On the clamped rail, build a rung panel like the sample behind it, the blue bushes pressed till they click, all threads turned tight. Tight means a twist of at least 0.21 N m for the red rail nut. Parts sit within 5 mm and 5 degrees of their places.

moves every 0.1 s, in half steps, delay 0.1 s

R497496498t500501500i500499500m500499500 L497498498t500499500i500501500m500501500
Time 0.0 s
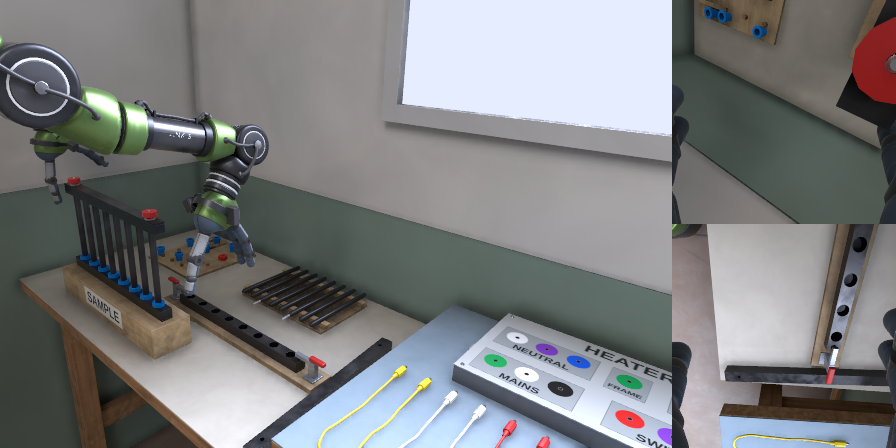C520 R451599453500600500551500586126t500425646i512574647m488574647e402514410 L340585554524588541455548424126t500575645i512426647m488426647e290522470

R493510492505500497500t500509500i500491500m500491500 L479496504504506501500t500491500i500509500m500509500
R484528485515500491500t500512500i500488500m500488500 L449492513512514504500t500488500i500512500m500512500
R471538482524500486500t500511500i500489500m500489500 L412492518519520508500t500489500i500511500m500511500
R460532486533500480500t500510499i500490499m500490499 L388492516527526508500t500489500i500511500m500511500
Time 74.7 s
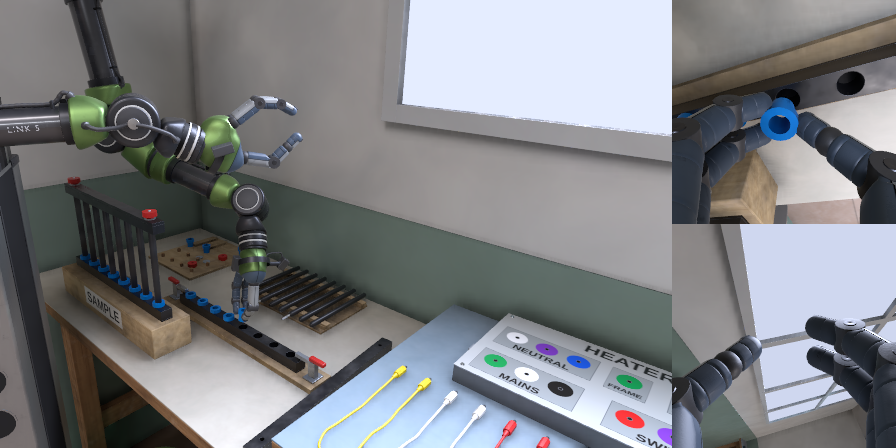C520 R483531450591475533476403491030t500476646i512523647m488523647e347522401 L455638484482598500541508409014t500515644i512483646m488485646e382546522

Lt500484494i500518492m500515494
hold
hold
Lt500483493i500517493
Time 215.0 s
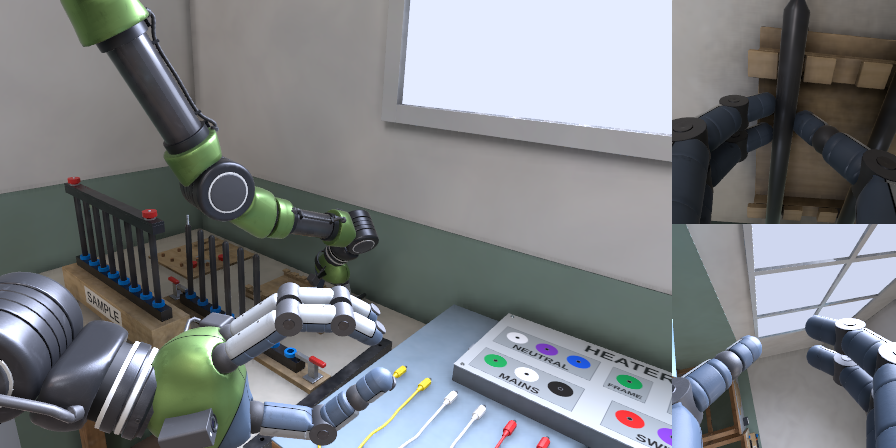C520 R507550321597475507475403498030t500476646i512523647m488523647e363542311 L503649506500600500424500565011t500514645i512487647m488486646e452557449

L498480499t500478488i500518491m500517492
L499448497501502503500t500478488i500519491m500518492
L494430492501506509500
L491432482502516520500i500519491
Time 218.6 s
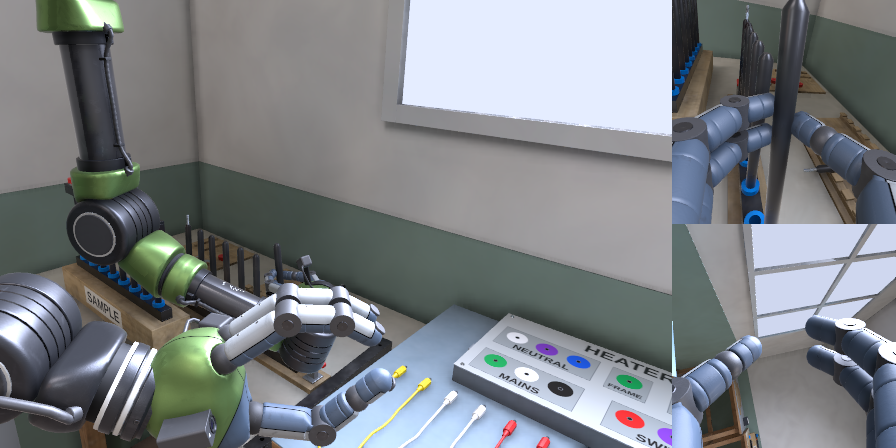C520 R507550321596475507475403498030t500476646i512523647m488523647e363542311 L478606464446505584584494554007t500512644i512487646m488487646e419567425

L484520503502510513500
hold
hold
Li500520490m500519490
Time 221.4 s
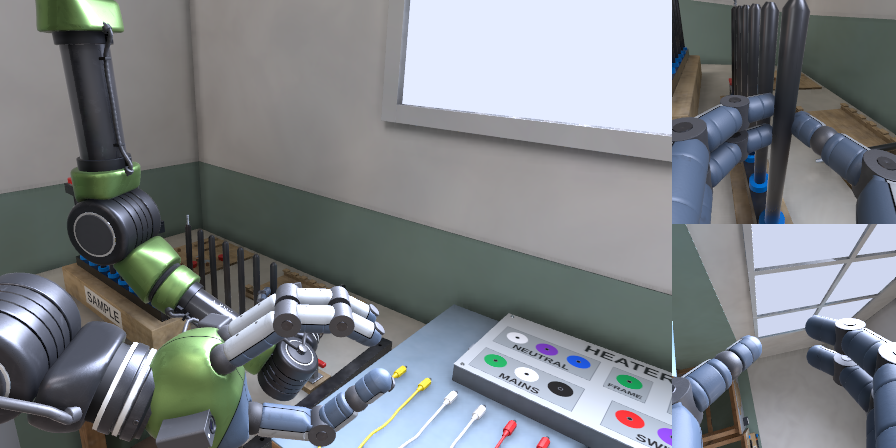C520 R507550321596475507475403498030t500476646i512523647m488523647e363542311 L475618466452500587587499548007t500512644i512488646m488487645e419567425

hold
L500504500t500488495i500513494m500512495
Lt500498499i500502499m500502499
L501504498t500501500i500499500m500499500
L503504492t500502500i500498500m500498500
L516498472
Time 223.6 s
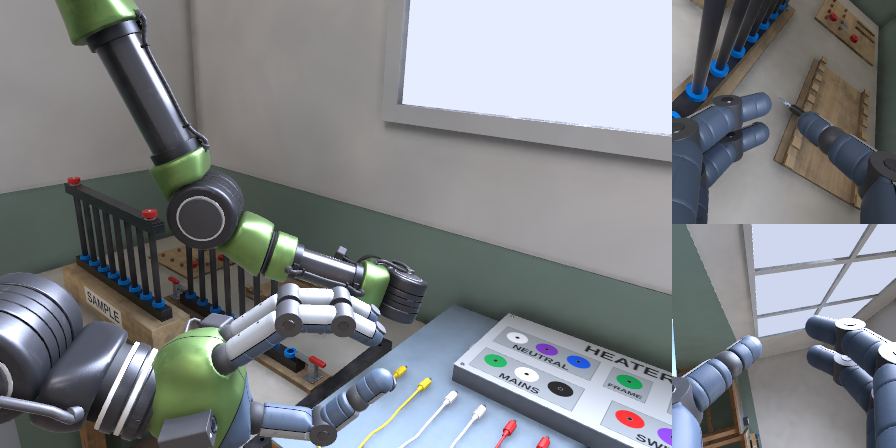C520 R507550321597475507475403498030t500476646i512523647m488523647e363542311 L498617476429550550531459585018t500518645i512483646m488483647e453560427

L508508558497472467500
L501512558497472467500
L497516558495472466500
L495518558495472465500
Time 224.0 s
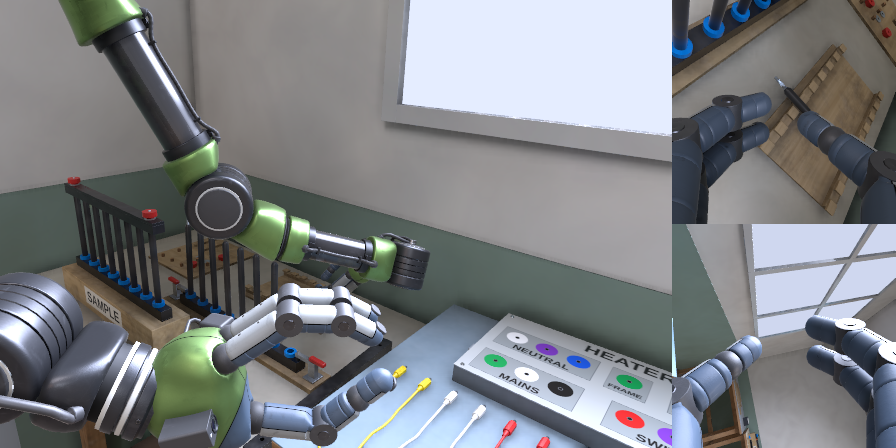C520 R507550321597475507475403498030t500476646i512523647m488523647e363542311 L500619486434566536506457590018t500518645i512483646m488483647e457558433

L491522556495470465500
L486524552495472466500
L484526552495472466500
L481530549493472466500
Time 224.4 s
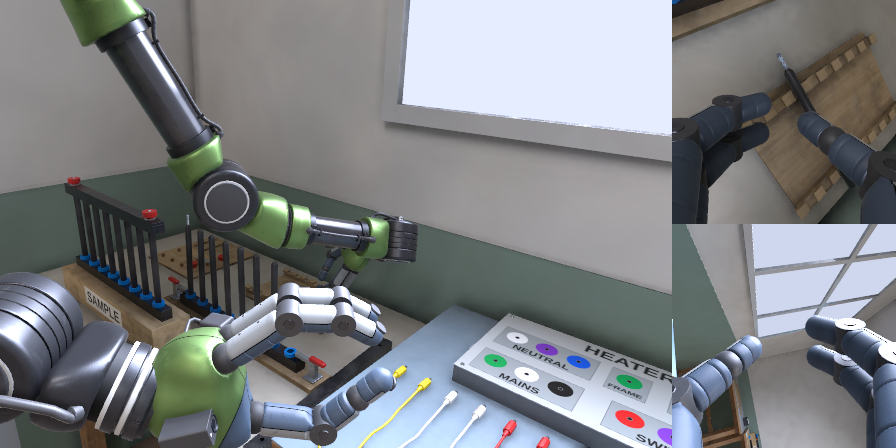C520 R507550321597475507475403498030t500476646i512523647m488523647e363542311 L499624496444580522481461590018t500518645i512483646m488483647e457557439

L478532545493472464500
L477532541493474464500
L478530539495474465500
L478526539495472465500
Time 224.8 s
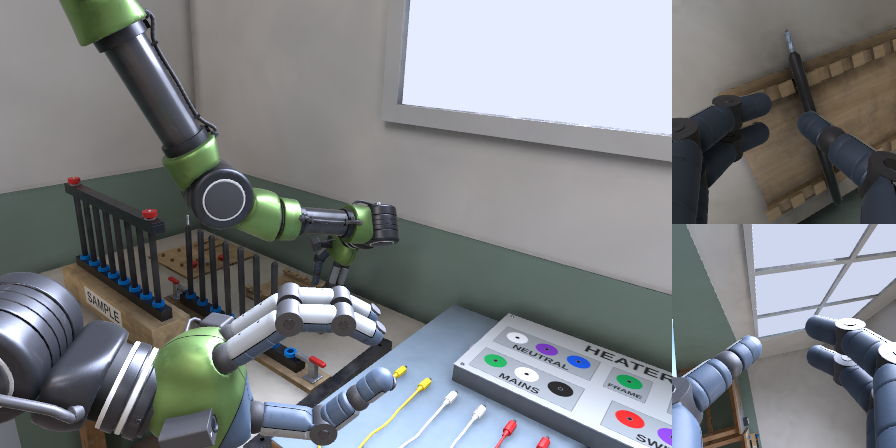C520 R507550321597475507475403498030t500476646i512523647m488523647e363542311 L496630504460591510458472586018t500518645i512483646m488483647e453558444

L481524538495472465500
L481522538497472467500
L481520536497472467500
L481516536499472466500
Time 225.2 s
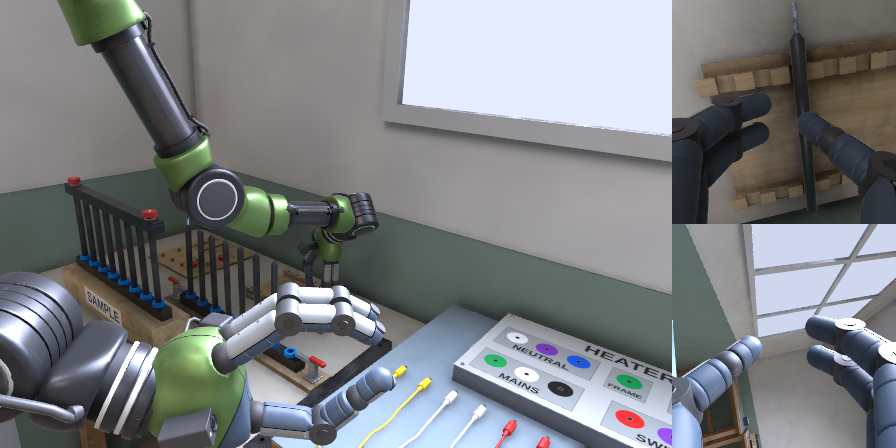C520 R507550321597475507475403498030t500476646i512523647m488523647e363542311 L493635511480598502439486578018t500518645i512483646m488483647e448559447

L484516535501472466500
L486528527500478475500
L490540518500484483500
L496534507
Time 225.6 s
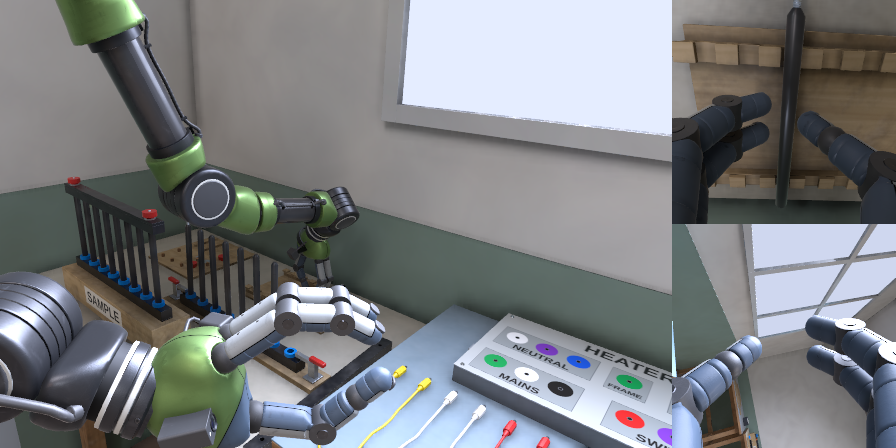C520 R507550321596475507475403498030t500476646i512523647m488523647e363542311 L491640517498600500426499567018t500518645i512483646m488483647e444560449

hold
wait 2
L498498499
L498500499
L496510501
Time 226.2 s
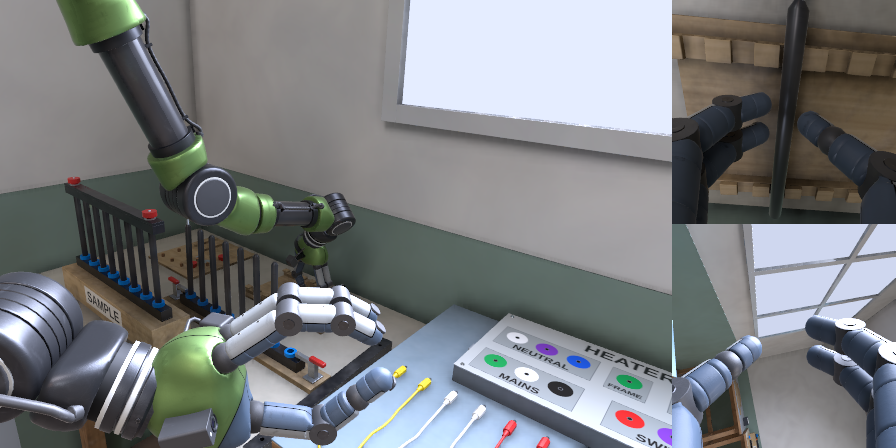C520 R507550321597475507475403498030t500476646i512523647m488523647e363542311 L491643517500600500424500565018t500518645i512483646m488483647e444560450

L493522502502502501500
L494528500
L496526499
L498516499500500500500
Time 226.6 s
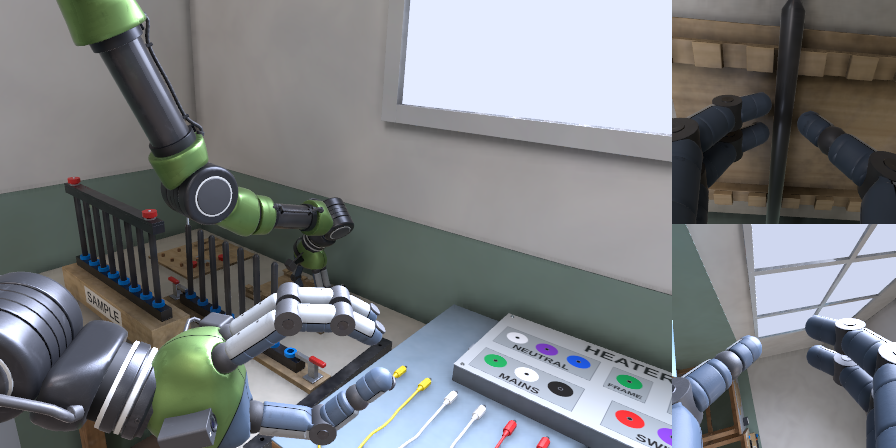C520 R507550321597475507475403498030t500476646i512523647m488523647e363542311 L490646518500600500425500566018t500518645i512483646m488483647e445559451

hold
hold
hold
Lt500496500i500503500m500504500
Lt500495500i500504500m500505500
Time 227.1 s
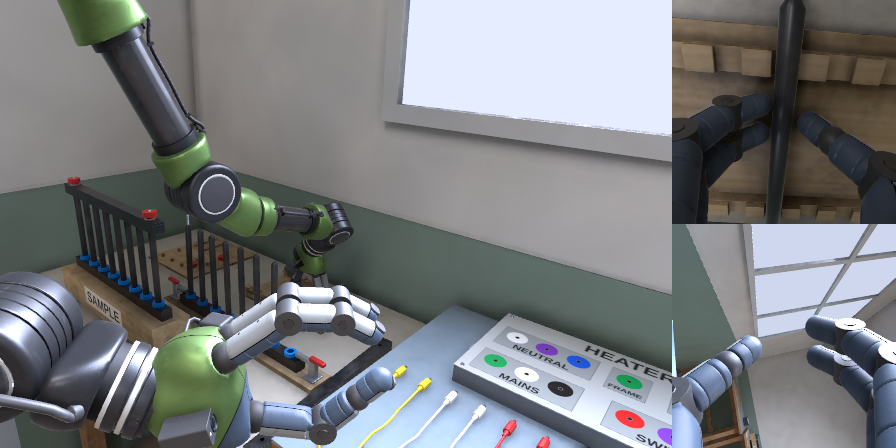C520 R507550321597475507475403498030t500476646i512523647m488523647e363542311 L490649518500600500425500566018t500518645i512483646m488483647e446559451

Lm500505500
Lt500497500i500504500m500501500
Lt500492496i500506498m500507497
Lt500483491i500513494m500514493
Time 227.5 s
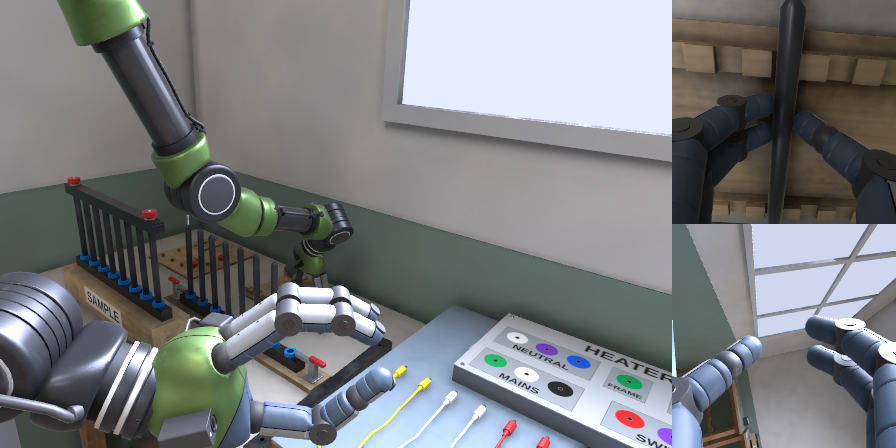C520 R507550321597475507475403498030t500476646i512523647m488523647e363542311 L490649518500600500425500566012t500514646i512485647m488486647e446559451

L498494499t500478488i500517492m500519491
L501464498i500518492
L501436496501504504500t500479489i500518492m500519492
L503426484500512513500m500519491
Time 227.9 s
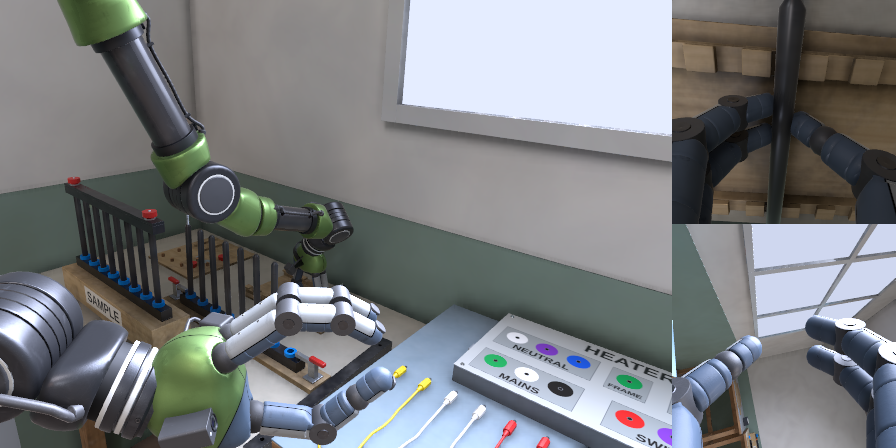C520 R507550321597475507475403498030t500476646i512523647m488523647e363542311 L490647518500600500425500566008t500512644i512487646m488487646e445559451

L505438472499522523500
L508454465498528529500
L510462465499530534500
L510466463500530536500
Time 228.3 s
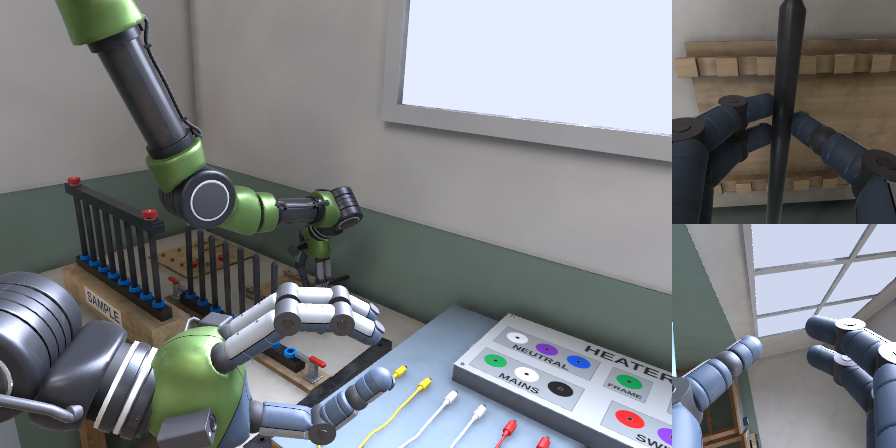C520 R507550321596475507475403498030t500476646i512523647m488523647e363542311 L490636514488599500433492574008t500512644i512487646m488487646e445560447

L510464463500528536500
L511462462500528536500
L511458462501528534500
L512454460500528536500
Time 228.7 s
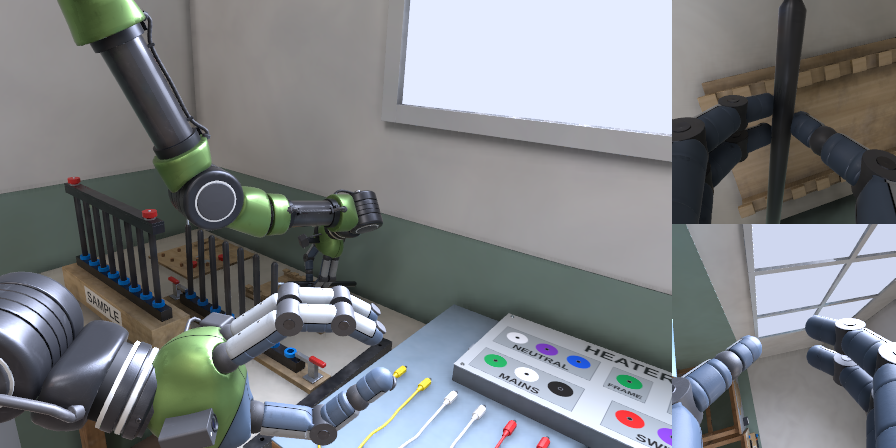C520 R507550321597475507475403498030t500476646i512523647m488523647e363542311 L492629508467594504451479584008t500512644i512487646m488487646e449559445

L512450458502526537500
L513450456504526537500
L514450452504526537500
L514452448502526537500
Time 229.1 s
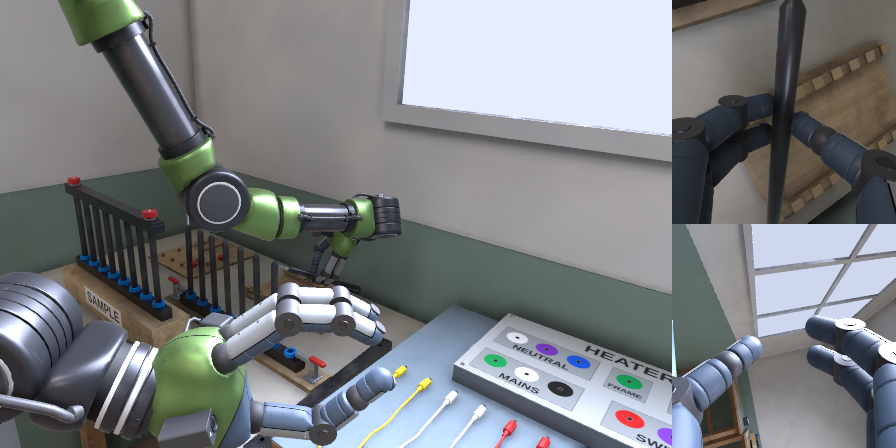C520 R507550321597475507475403498030t500476646i512523647m488523647e363542311 L494621501448584513472469591008t500512644i512487646m488487646e452559441

L511454444502524537500
L508458441502524537500
L506462439502526537500
L503466437502526537500i500519491m500520491
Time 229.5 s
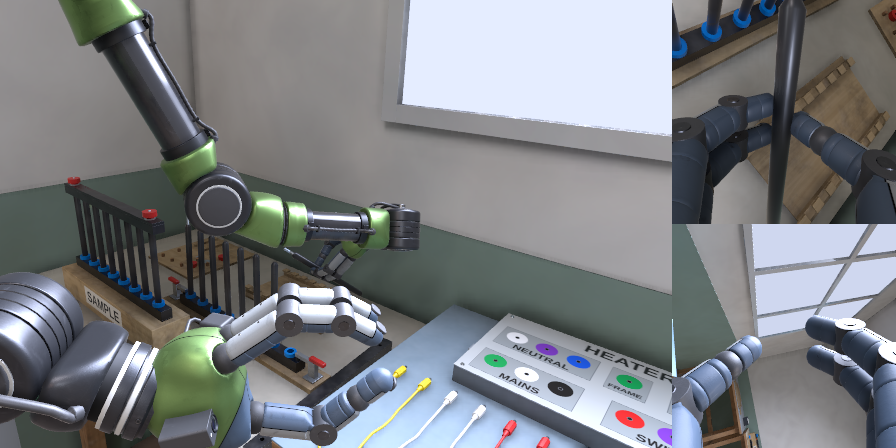C520 R507550321597475507475403498030t500476646i512523647m488523647e363542311 L496612491433570524495463593008t500511644i512487646m488487646e455559437

L501470437500526536500
L497476435500526536500
L494480437500528536500
L490486437500528536500
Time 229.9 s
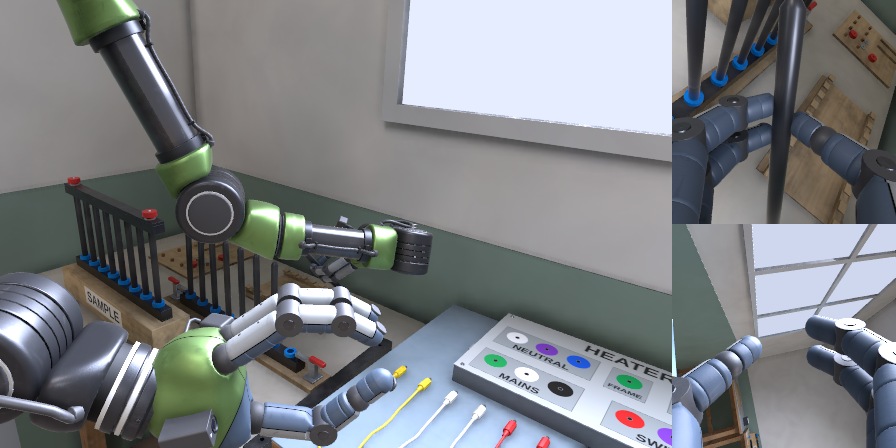C520 R507550321597475507475403498030t500476646i512523647m488523647e363542311 L497607480424553537519464591008t500512644i512487646m488487646e454559431

L487492440498528535500
L483496445498528535500
L480500449496528535500
L476502452498528535500
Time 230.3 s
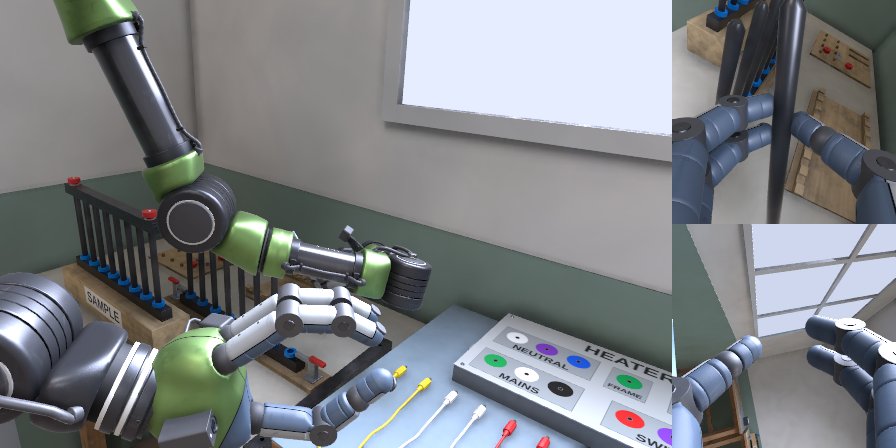C520 R507550321597475507475403498030t500476646i512523647m488523647e363542311 L495604470422535551543472586008t500512644i512487646m488487646e450561426

L476504454498528535500
L474504457500528536500
L476504460500526536500
L475504462503526535500
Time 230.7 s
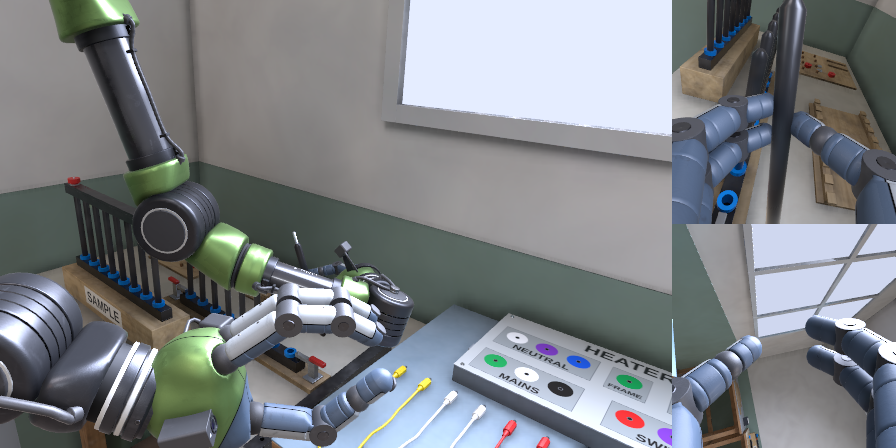C520 R507550321597475507475403498030t500476646i512523647m488523647e363542311 L491605461426518565563484576008t500512644i512487646m488487646e443563422

L476504466503526533500
L477516480504520527500
L479528495502514518500
L484524503
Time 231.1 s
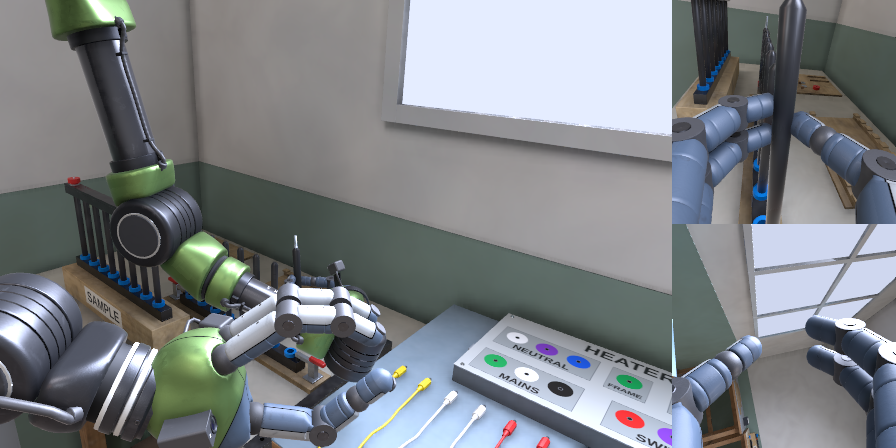C520 R507550321597475507475403498030t500476646i512523647m488523647e363542311 L487606456435503576576497565008t500512644i512487646m488487646e436565421

hold
hold
hold
hold
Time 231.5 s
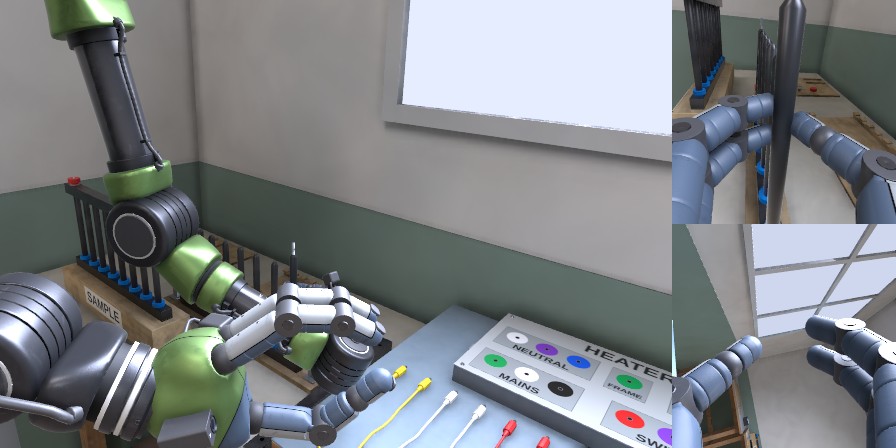C520 R507550321597475507475403498030t500476646i512523647m488523647e363542311 L485609456437500578578500563008t500512644i512487646m488487646e435565421

L497500501t500480490
L496502505
L492504510
L492504512497500501500
L492502512
L493504508
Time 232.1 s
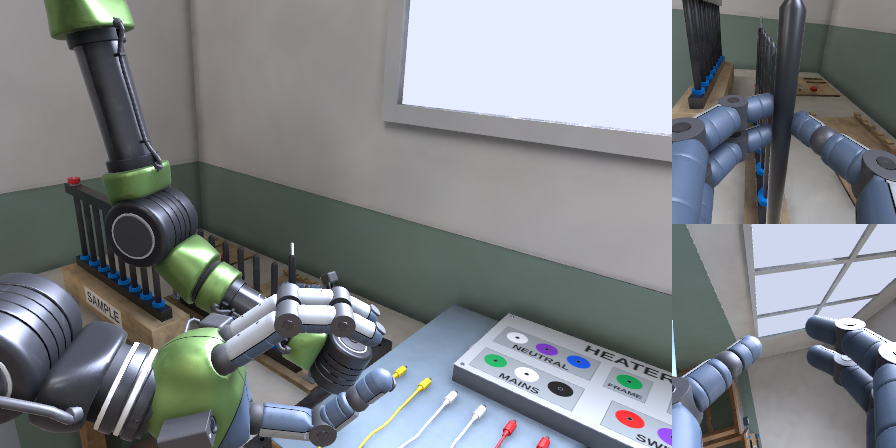C520 R507550321597475507475403498030t500476646i512523647m488523647e363542311 L485609457437500578578500563008t500512644i512487646m488487646e434565421

L496508505
L497512501
L500512500
L498512499
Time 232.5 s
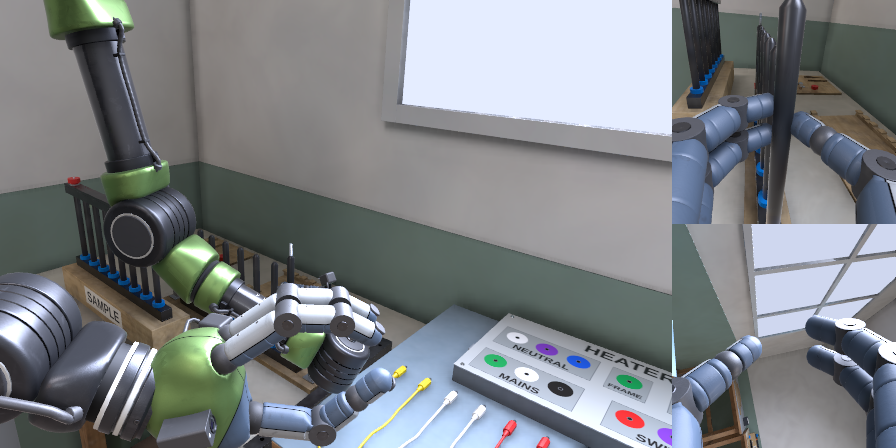C520 R507550321597475507475403498030t500476646i512523647m488523647e363542311 L484611458437500578578501563008t500512644i512487646m488487646e434565421

L500512500
L498514499
L500514500
L497514501
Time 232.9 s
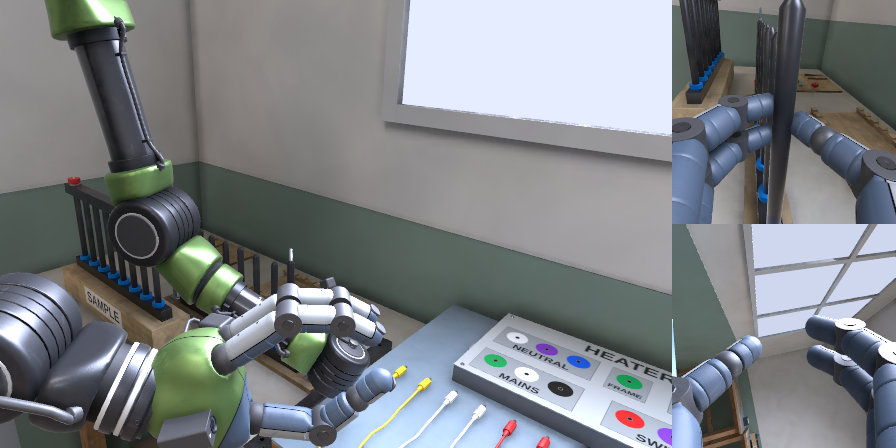C520 R507550321597475507475403498030t500476646i512523647m488523647e363542311 L484613458437500578578501563008t500512644i512487646m488487646e436565421

L499512502
L498512499
L500512500
L498514499
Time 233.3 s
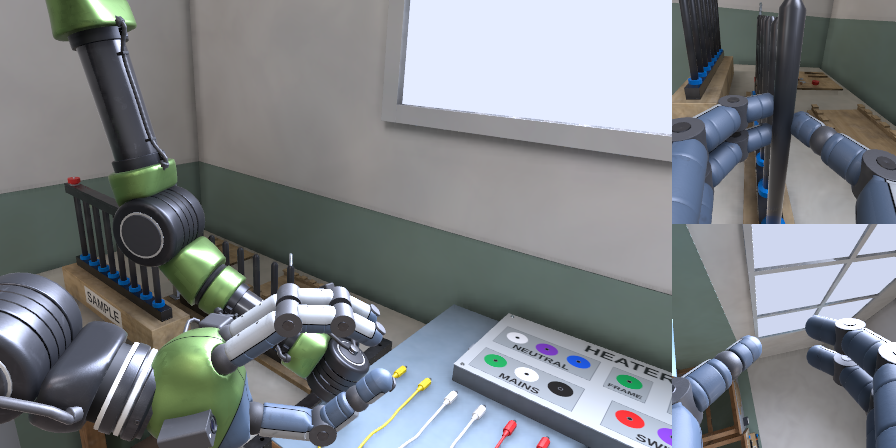C520 R507550321597475507475403498030t500476646i512523647m488523647e363542311 L484616459437500578578501563008t500512644i512487646m488487646e438564421

L498514499i500520490
L498510499
hold
L497504501
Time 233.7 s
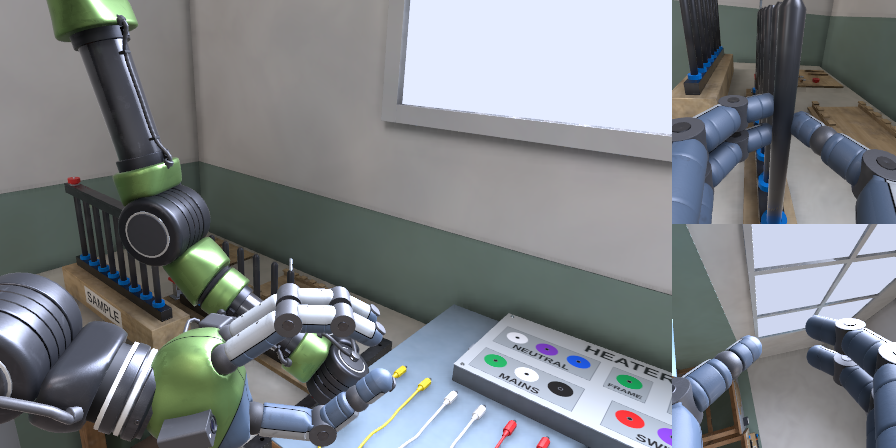C520 R507550321597475507475403498030t500476646i512523647m488523647e363542311 L484618458437500578578501563007t500512644i512487646m488487646e440564420

hold
hold
L500504500t500490496i500510496m500510496
Lt500501500i500501500m500501500
L501502498t500501500i500499500m500499500
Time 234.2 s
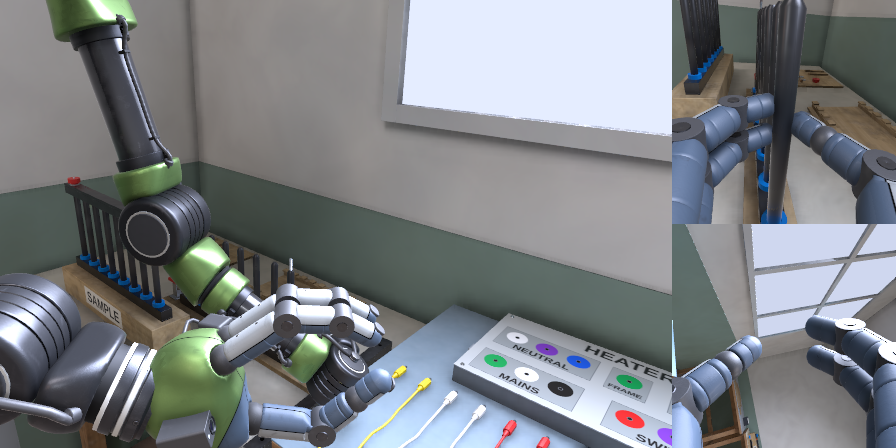C520 R507550321596475507475403498030t500476646i512523647m488523647e363542311 L484618458437500578578501563008t500512644i512487646m488487646e440564420

L503502497t500502500i500497500m500497500
L512498485t500502500i500497500m500497500
L522494472
L530492462i500499500m500498500
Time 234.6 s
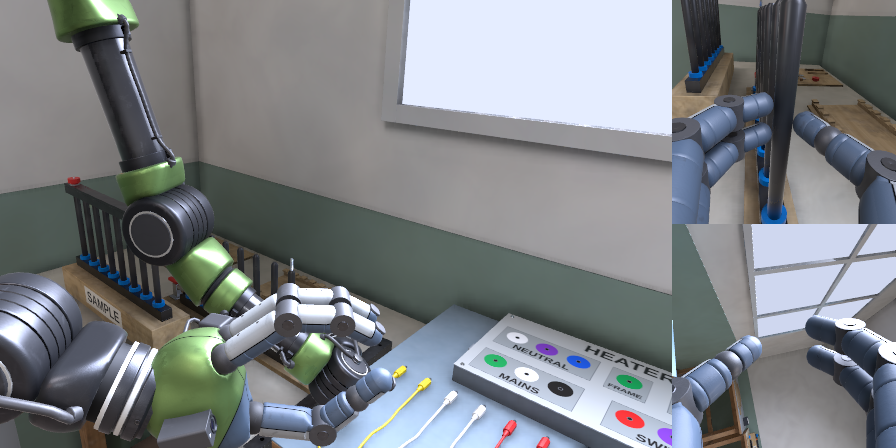C520 R507550321597475507475403498030t500476646i512523647m488523647e363542311 L486618457437500578578501563014t500515644i512484646m488484646e442564419

L531490458t500502500i500499500
L521494471t500503501i500499500m500498500
L509496486
hold
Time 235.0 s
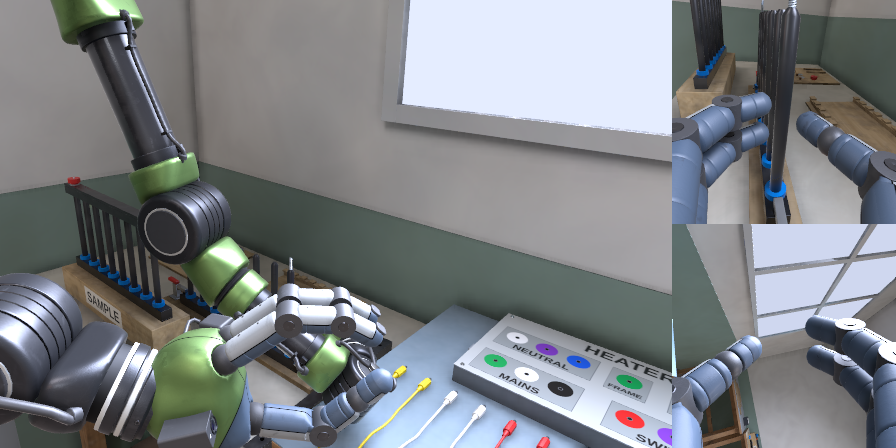C520 R507550321597475507475403498030t500476646i512523647m488523647e363542311 L490617450437500578578501563018t500518645i512483646m488482646e449561416

Lt500501500i500499500
Lt500501500
hold
hold
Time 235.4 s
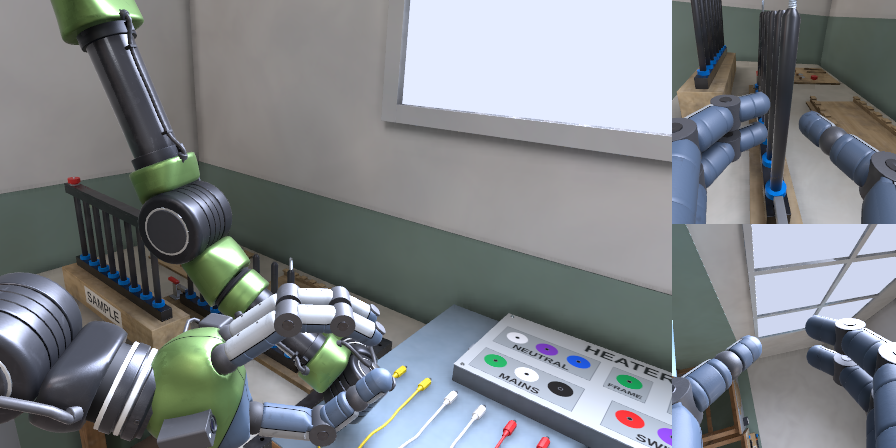C520 R507550321597475507475403498030t500476646i512523647m488523647e363542311 L490617450437500578578501563020t500519645i512482646m488482647e449561416

hold
L500498500t500506500i500494500m500494500
L500496500
hold
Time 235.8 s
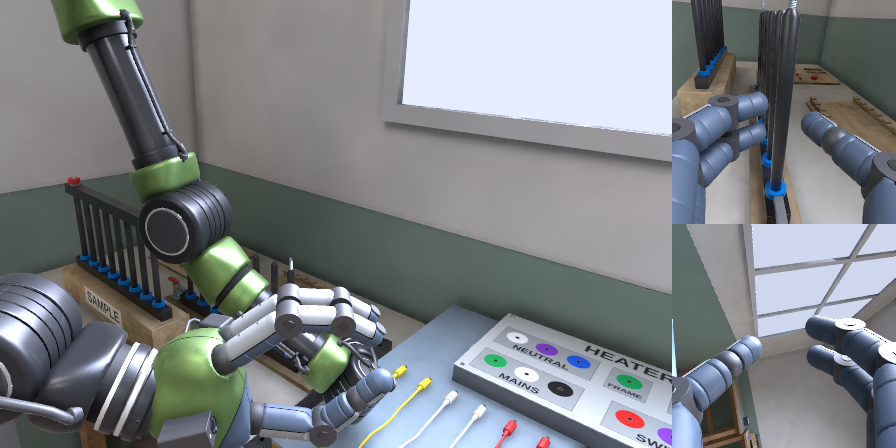C520 R507550321597475507475403498030t500476646i512523647m488523647e363542311 L491617450437500578578501563026t500522645i512479646m488479647e449561416

L498498499502500501500
hold
hold
hold
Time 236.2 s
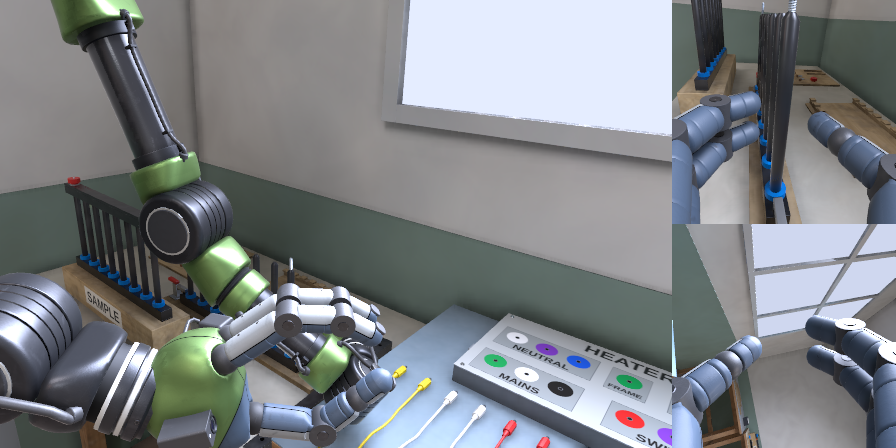C520 R507550321597475507475403498030t500476646i512523647m488523647e363542311 L491616450437500578578501563032t500525645i512476646m488476647e449561415

hold
R497498501
R497490501e500490500 L498490499e500490500
R497474501e500476500 L500474500e500476500
R498456499e499460502 L500456500e495462502
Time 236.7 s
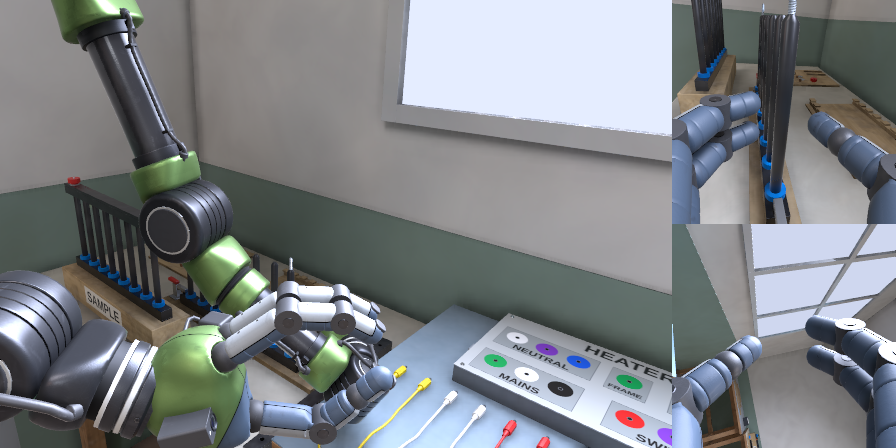C520 R507549321597475507475403498030t500476646i512523647m488523647e363542310 L491615450437499578578501563032t500525645i512476646m488476647e449561415

R498442499e499452502 L497444501e488458504
R498442499e500450500 L497442501e488454504
R497446501e500450500 L497446501e493454502
R497450501e500452500 L498450499e497452501
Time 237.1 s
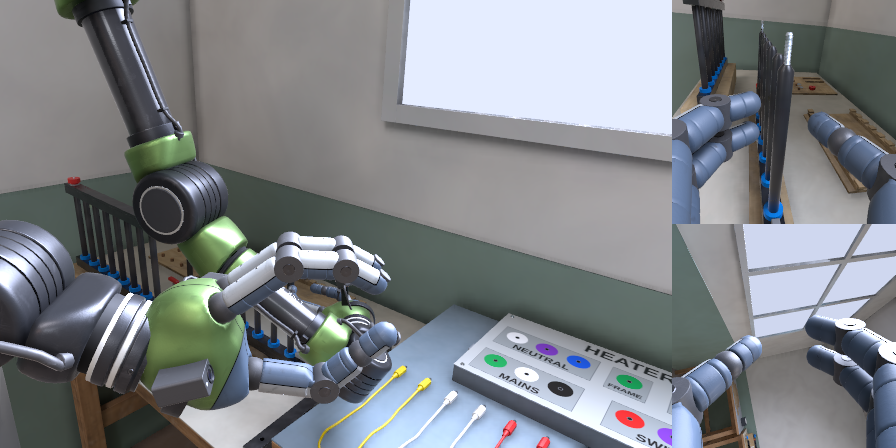C520 R507540321597475507475403498030t500476646i512523647m488523647e363534311 L491606450437500578578501563032t500525645i512476646m488476647e448554416

R497452501e500452500 L498454499e500452500
R498454499e500452500 L498454499e500452500
R498460499e500452500 L499460502e510448497
R497474501e502462501 L499474502e514456496
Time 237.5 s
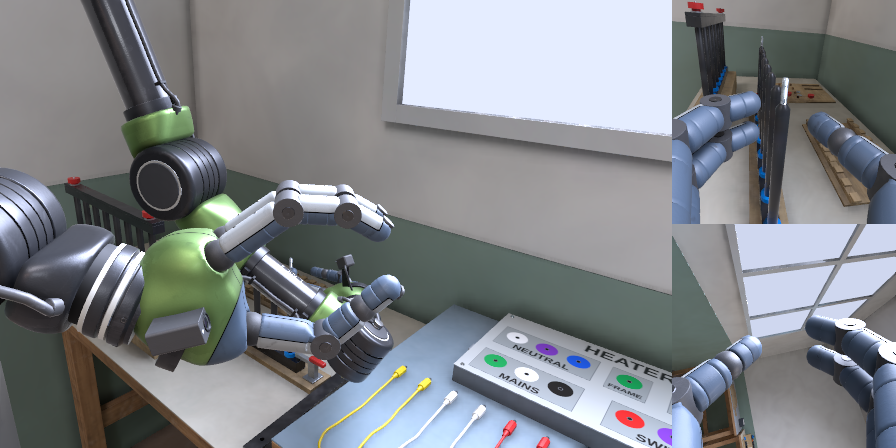C520 R507531321597475507475403498030t500476646i512523647m488523647e363526311 L491597450437500578578501563032t500525645i512476646m488476647e448545416

Re501478498 Le512474496
hold
hold
L498498499
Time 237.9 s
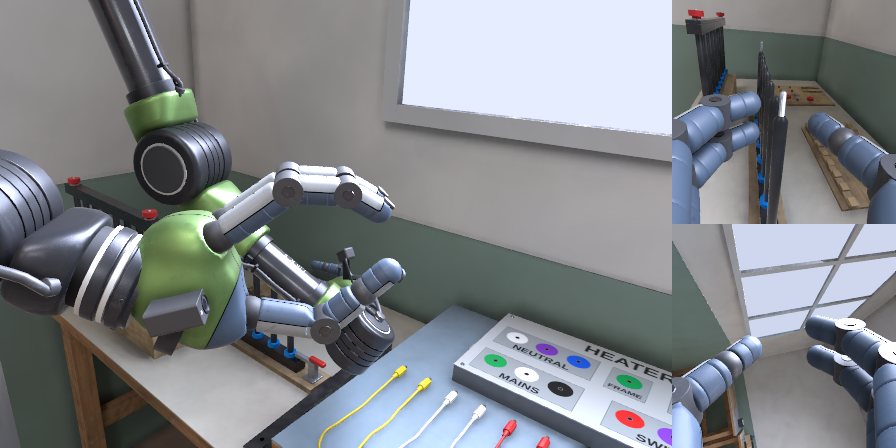C520 R507529321597475507475403498030t500476646i512523647m488523647e363521310 L491595450437500578578501563032t500525645i512476646m488476647e450539415

R498498499
hold
L494508498496496492500
L491520495489492483500
L489534488483486475500
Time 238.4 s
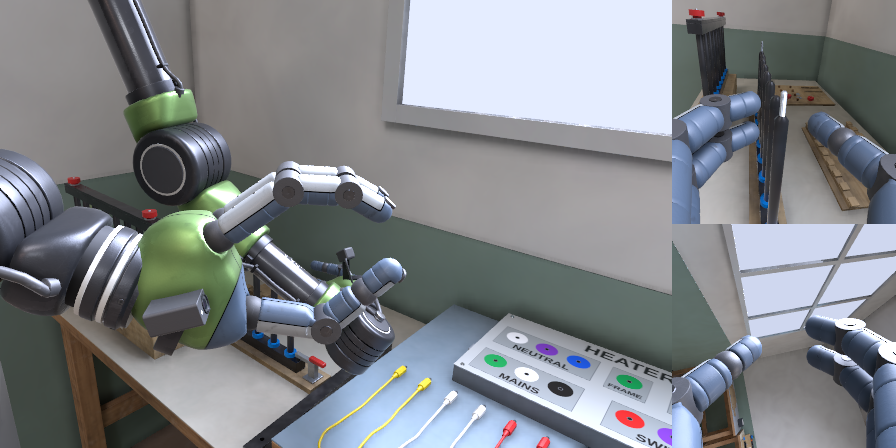C520 R507529321597475507475403498030t500476646i512523647m488523647e363521311 L491596450437501577577500563032t500525645i512476646m488476647e450539415

L487542483481482470500
L489546477480480466500
L491546476478478465500
L495544471479476463500
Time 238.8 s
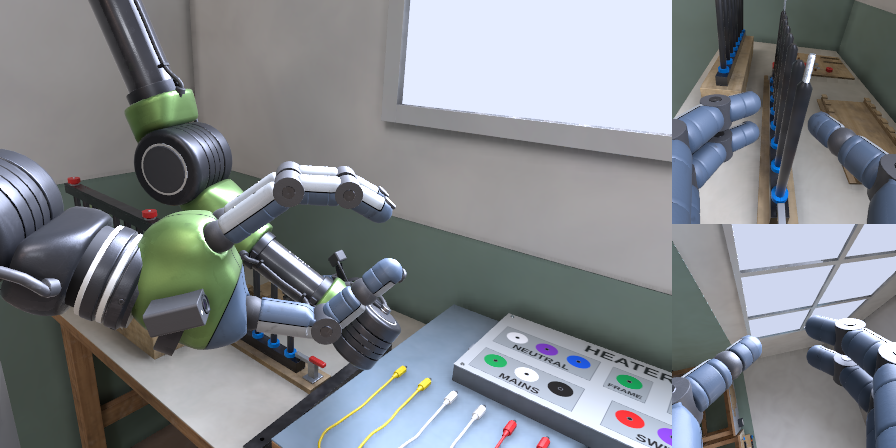C520 R507529321597475507475403498030t500476646i512523647m488523647e363521311 L489603447431520570570495571032t500525645i512476646m488476647e450539416

L496542469480474466500
L497542465480474466500
L500540462482474466500
L504538459482472466500
